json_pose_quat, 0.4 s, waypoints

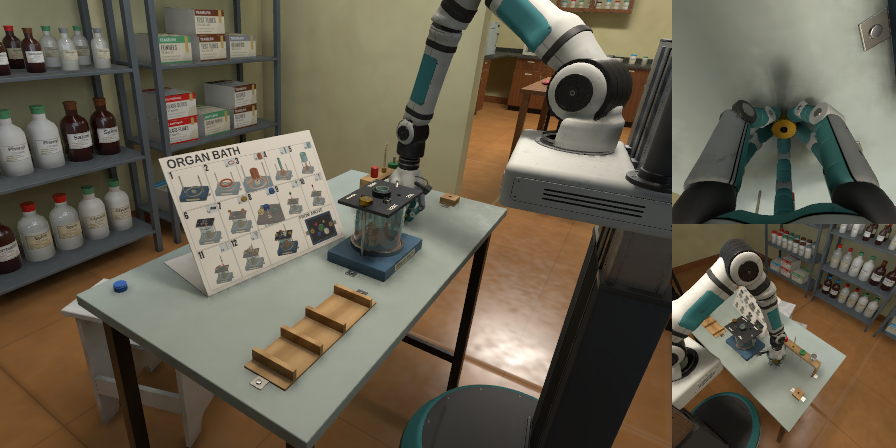R 443 -185 16, 0 0 -100, 100 -6 0, 26, tips 0 -21 147, 19 -6 147, 12 17 147, -13 17 147, -20 -6 147. Base. Camera 119 1001 552, 37 -82 -43, -90 -43 5
{"arm": {"position": [0.443, -0.185, 0.016], "rotation": [0.002, 0.729, 0.684, 0.000], "gripper": 0.026, "thumb": [0.000, -0.021, 0.147], "index": [0.019, -0.006, 0.147], "middle": [0.012, 0.017, 0.147], "ring": [-0.013, 0.017, 0.147], "little": [-0.020, -0.006, 0.147]}, "base": [0.000, 0.000, 0.000]}

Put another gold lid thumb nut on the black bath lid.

{"arm": {"position": [0.444, -0.186, 0.020], "gripper": 0.009, "thumb": [0.000, -0.011, 0.141], "index": [0.006, -0.002, 0.139], "middle": [0.004, 0.006, 0.139], "ring": [-0.005, 0.006, 0.139], "little": [-0.007, -0.002, 0.139]}}
